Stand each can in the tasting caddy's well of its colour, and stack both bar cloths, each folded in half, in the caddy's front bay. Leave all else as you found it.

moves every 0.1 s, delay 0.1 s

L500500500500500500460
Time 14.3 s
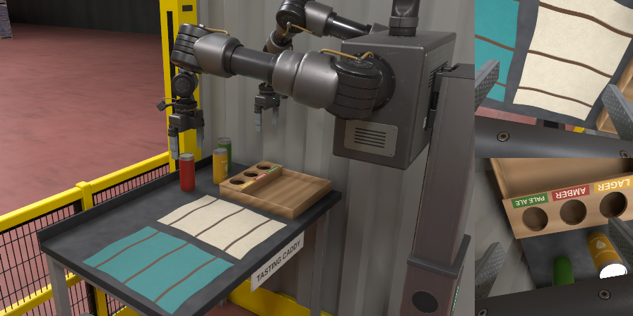C521 R529627648500600500444500417110e545519600 L462623570500600500556500583110e476536513

L508502496500507500460
L520504489500518500460
L530507483500527500460
L536508479500533500462
L538509477500535500500
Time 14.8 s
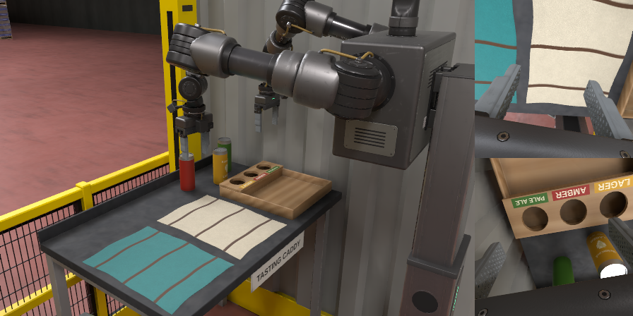C521 R528627648500600500444500417110e545519600 L470625566500600500575500566061e474535509

L539509478500536500500e495495487
L539509478500535499500
L539509478499535499500
L539509478499535499500
L539509478500535500500
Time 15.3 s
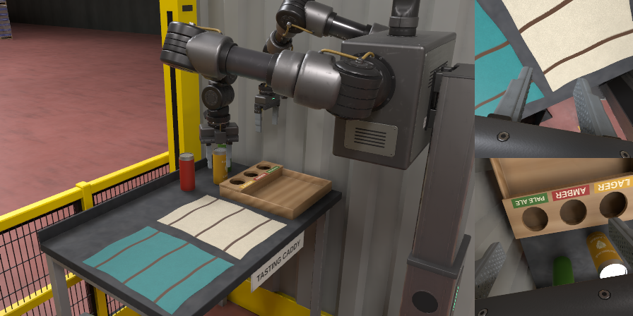C521 R529627648500600500444500417110e545519600 L489629555500600500599500512045e471534503

L535508480500532500500e501500502
L530508483500528500500e501500503
L521505489499519499500e502500505
L511502495
hold
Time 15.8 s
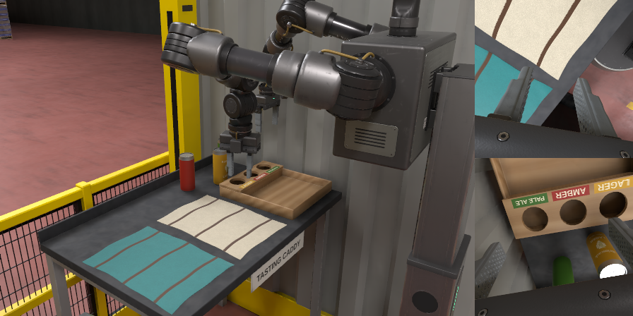C521 R529627648500600500444500417110e545519600 L503633547500600500595500468045e472535504

L500501499500500500500
hold
hold
L500499500
B500500504
B499500510
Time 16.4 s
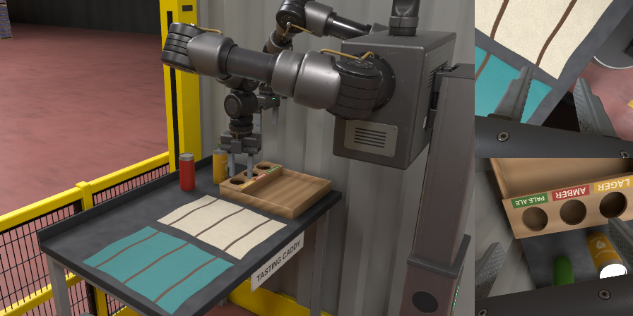C521 R529627648500600500444500417110e545519600 L503633547500600500594500467045e472535504

B499500517
B498500523
R499499498 B498500530
L500500499 B497500536
L500500499 B497500543
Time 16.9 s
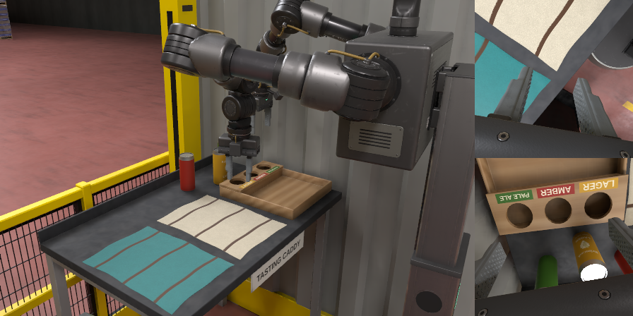C521 R520627642500600500449500414110e540519595 L502633540500600500596500474045e473534494

B497500548
B497500554
L500500499 B496500559
R500500499 B495500564
B495500569
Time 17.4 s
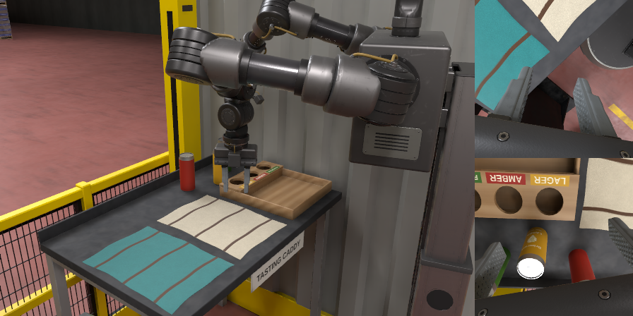C521 R499627623500600500466500406110e528519581 L500633519500600500600500491045e480535469

R500499499 B495500573
R500499499 B494500577
L500500499 B494500579
B494500582
B494500585
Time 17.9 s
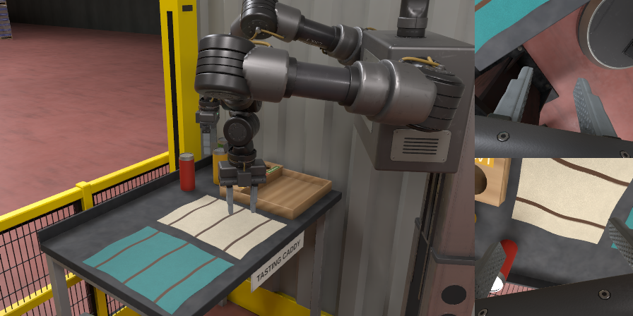C521 R476627588500600500492500400110e515519555 L504633488500600500598500518045e498535435

B494500586
B494500588
B493500589
B493500589
B494500589
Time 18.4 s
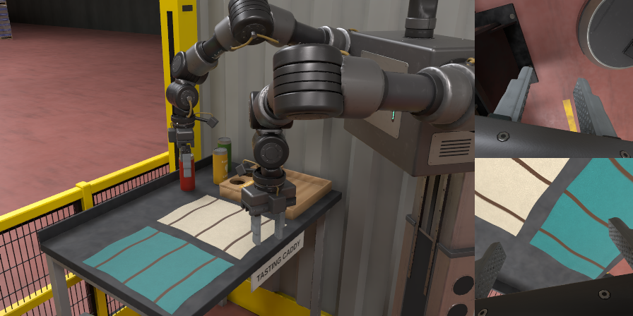C521 R462627542500600500523500403110e509519522 L519633455500600500588500548045e530535403

B494500589
R500500500 B493500587
B493500585
B494500583
B495500580
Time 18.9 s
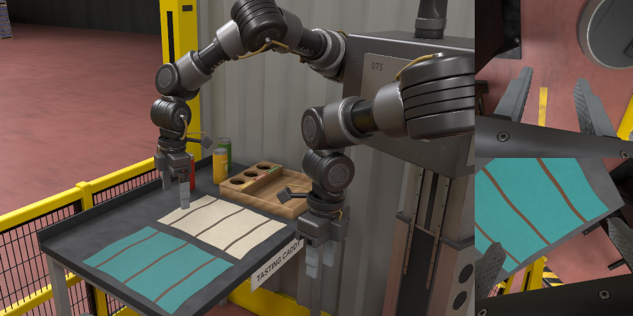C521 R462627493500600500552500415110e513519489 L544633429500600500569500573045e571535382

B494500577
B494500573
B495500570
B496500563
R500500501 B495500558
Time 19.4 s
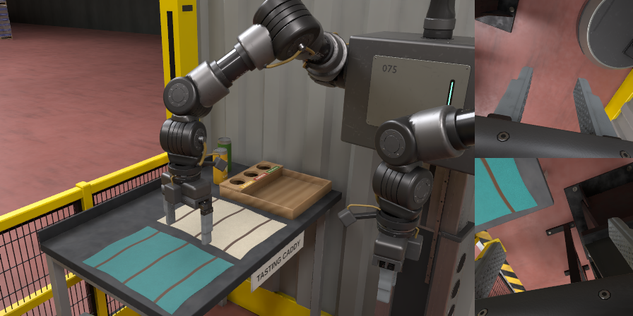C521 R475627453500600500573500432110e525519463 L572633413500600500547500589045e610535376

L499500501 B495500554
B496500548
B497500542
R499500501 B498500535
L499500500 B498500529
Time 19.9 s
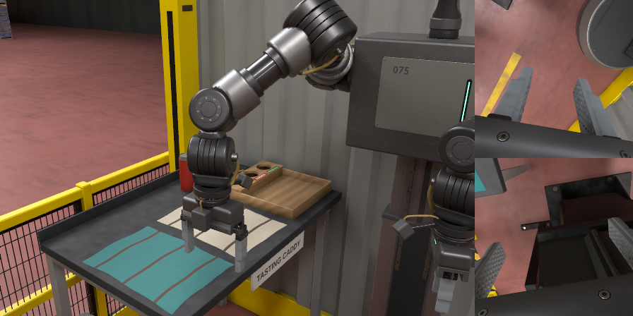C521 R490627428500600500585500447110e537519447 L592633407500600500529500596045e636535377

B498500523
R499500501 B498500516
R499499502 L499499501 B499500509
B500500502
B503500494
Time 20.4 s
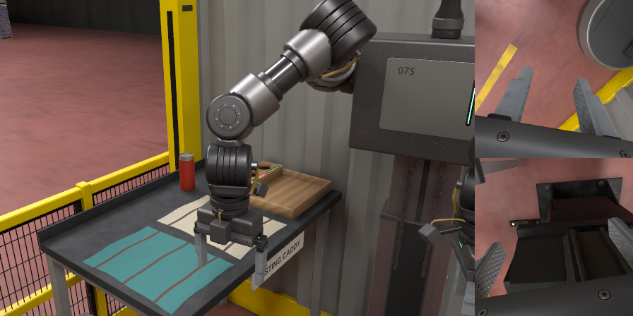C521 R497627420500600500589500454110e543519442 L601633406500600500522500598045e647535379

B506500485
B509500477
R499501500 B513500468
R499501501 L498500500 B516499460
B519499452
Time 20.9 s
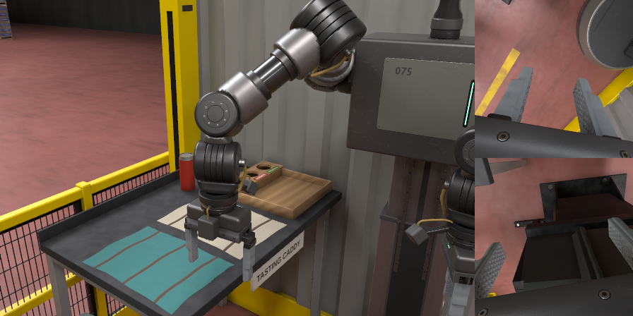C521 R491626424500600500586500449110e537519443 L593633404500600500527500596045e638535375

B522499447
L499500501 B526499441
R499500500 B528498434
B530498428
L499500501 B532498423
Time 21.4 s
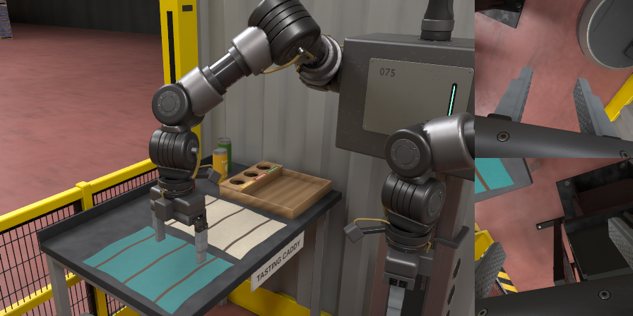C521 R469627441500600500574500433110e519519451 L565633402500600500545500589045e604535365

R499501502 B534497420
L499500501 B535497416
B537497415
R499500501 B537497415
L500500501500501500500 B538496412
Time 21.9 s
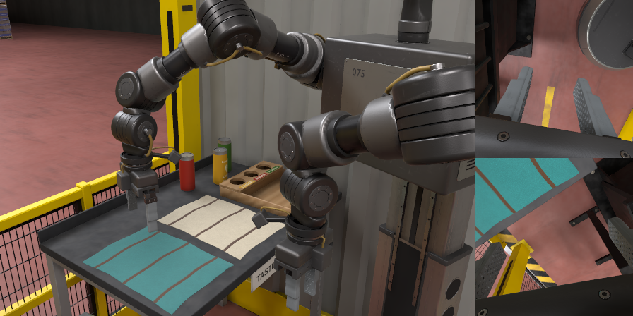C521 R444627474500600500552500415110e494519469 L525633409500600500569500573045e552535363

L500500501 B537496413
B537497415
B536497417
B535497418
L501499500 B534497421
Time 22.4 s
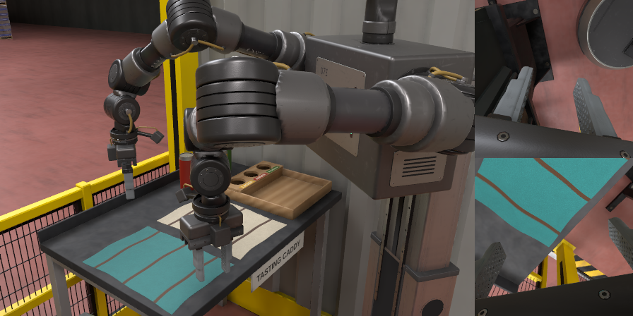C521 R428627517500600500523500403110e475519497 L485633430500600500588500547045e496535378

B533497426
B531497430
B528498437
R501499499 B526498443
B523498447
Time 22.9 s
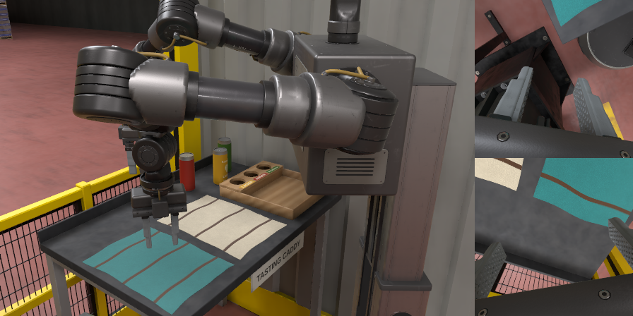C521 R426627556500600500496500400110e466519524 L458633457500600500598500521045e454535403

B520498452
L501500499 B517498461
B514499469
L501500498500499500500 B511499476
R500499498 B507499484
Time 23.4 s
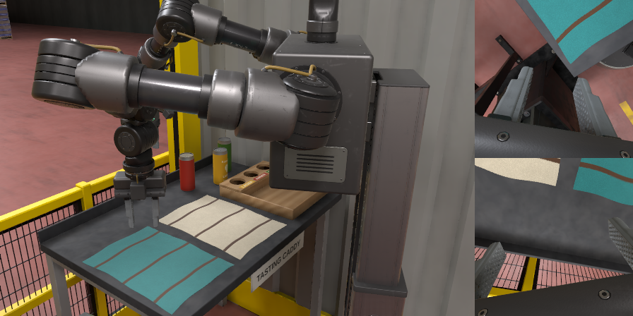C521 R430627579500600500480500402110e464519541 L445633476500600500600500505045e433535424

R500499497 L501499498 B503499491
hold
hold
hold
hold
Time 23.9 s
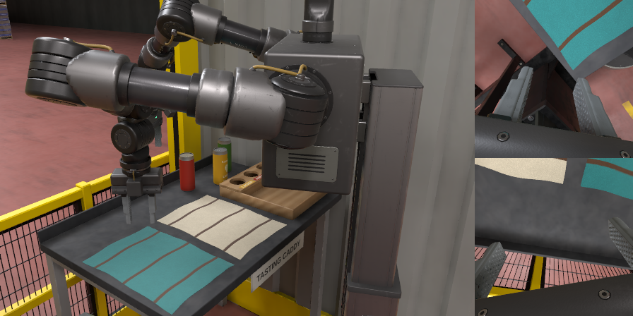C521 R431627582500600500477500403110e463519543 L443633479500600500600500503045e429535427

hold
hold
hold
hold
R508501512501515501476e499503501 B500500500
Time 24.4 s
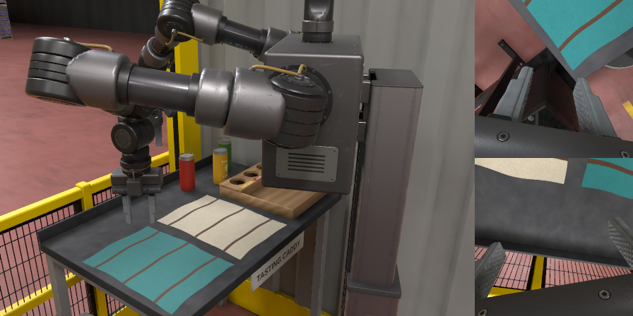C521 R431627583500600500477500403110e464519544 L443633479500600500600500503045e429535428

R514503525502530502500e498504506
R519505534503540502500e499501514
R519504535503541503500e500497519
R520504534503541503500e501496521
R519503534503540504500e502495522
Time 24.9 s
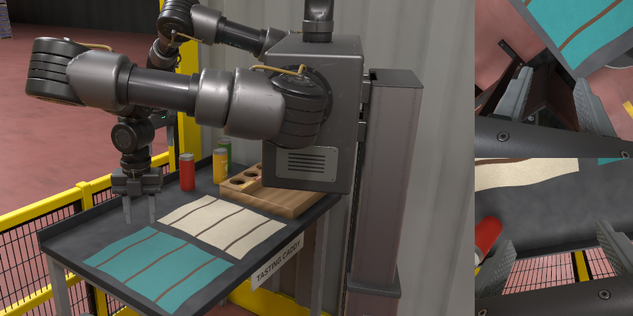C521 R437628593498600504436502423086e463520548 L443633479500600500600500503045e429535428

R519504533503540504500e500502518
R519504534503540504500e499505517
R519504533502540505500
R519504534502540506500e500505520
R520504534502541507500e500507519
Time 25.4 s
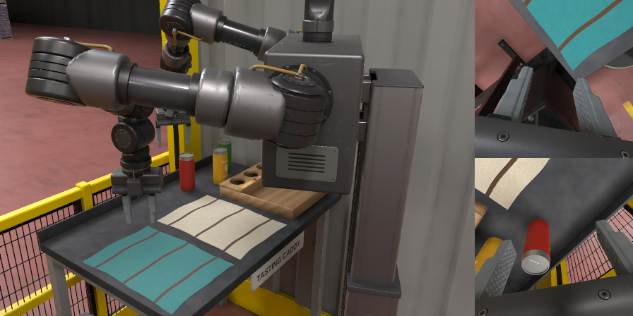C521 R446630610496599510402498480086e463520558 L443633479500600500600500503045e429535428

R520504534501540507500e499511517
R519504533501540507500e500510519
R519504533501540507500e500512519
R519504533501540508500e501511521
R519504534501540509500
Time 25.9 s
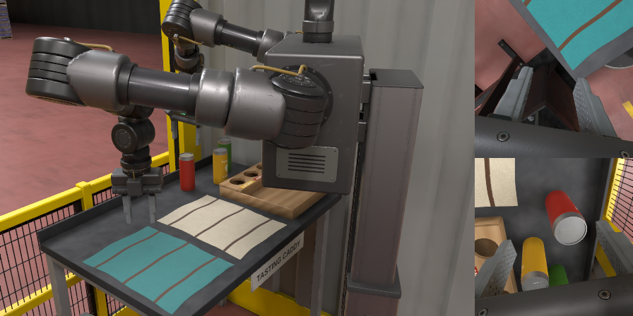C521 R455632626493599516412487546086e463524567 L443633479500600500600500503045e429535428

R519504533500539509500
R520504534500539509500e506505527
R519504533500539510500e506508526
R519504533500540511500
R519504533500540511500
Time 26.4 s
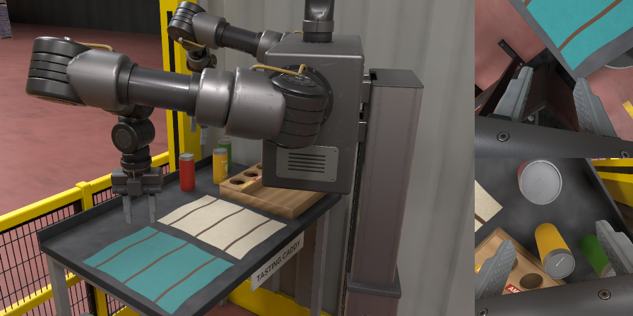C521 R464634642491597521462477589086e465527580 L443633479500600500600500503045e429535428

R519503534500539511500
R519504533500538512500
R519504533499539513500
R520504533499539513500e514506528
R520503534499539513500e515507528
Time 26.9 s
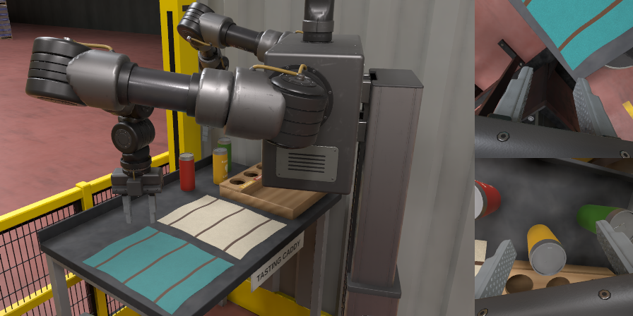C521 R473636659488595527529477593086e472528595 L443633479500600500600500503045e429535428

R519503533499537513500e518502528
R519503533498538514500e519503528
R518503532498536514500e516508524
R517503529499533513500
R511502518499521509500
